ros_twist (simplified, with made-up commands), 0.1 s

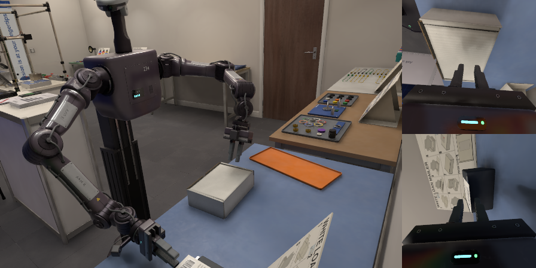R 607 -414 81, 98 -8 -17, -17 2 -99, 24. L 539 68 150, 0 -42 -91, 100 -2 0, 22. Base. Camera 1019 -807 675, -55 75 -38, 82 56 -7

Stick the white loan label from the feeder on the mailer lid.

right_twist: {linear: {x: 0.073, y: -0.005, z: 0.000}, angular: {x: 0.00, y: 0.00, z: 0.00}}
right_gripper: {position: 0.024}
left_twist: {linear: {x: 0.000, y: 0.000, z: 0.000}, angular: {x: 0.00, y: 0.00, z: 0.00}}
left_gripper: {position: 0.022}
cmd_vel: {linear: {x: 0.000, y: 0.000}, angular: {z: 0.00}}
